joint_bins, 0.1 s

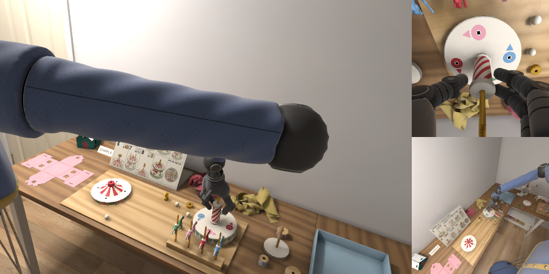R joints 84 50 -115 103 -50 -23 43, 766 -327 892, 29 2 -96, -8 100 0, 42, tips 0 -32 176, 15 32 178, -15 32 178. Torso joints 896. Base. Camera 16 -803 1645, 71 54 -45, 65 -76 10

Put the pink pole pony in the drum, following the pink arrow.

128 128 128 128 128 128 128 78 128 128 128 128 128 128 128 128 128 128 128 128 128
